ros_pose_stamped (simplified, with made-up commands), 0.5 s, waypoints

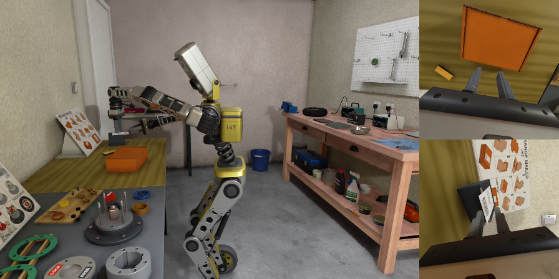R 643 -498 95, 90 39 -21, 20 9 98, 25. L 553 -19 198, 0 0 -100, -1 100 0, 35. Base. Camera -21 1435 514, 5 -97 -24, -100 -4 -1
right_pose: {position: {x: 0.6433, y: -0.4980, z: 0.0946}, orientation: {x: 0.427, y: 0.651, z: 0.524, w: 0.344}}
right_gripper: {position: 0.0251}
left_pose: {position: {x: 0.5529, y: -0.0189, z: 0.1976}, orientation: {x: 0.005, y: -1.000, z: -0.001, w: 0.001}}
left_gripper: {position: 0.0350}
base: {forward: 0.0000, left: 0.0000, turn_left: 0.000}

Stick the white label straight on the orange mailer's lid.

right_pose: {position: {x: 0.6658, y: -0.4885, z: 0.0809}, orientation: {x: 0.422, y: 0.641, z: 0.536, w: 0.351}}
left_pose: {position: {x: 0.5532, y: -0.0189, z: 0.1975}, orientation: {x: 0.005, y: -1.000, z: -0.001, w: 0.002}}
base: {forward: 0.0001, left: 0.0000, turn_left: 0.000}
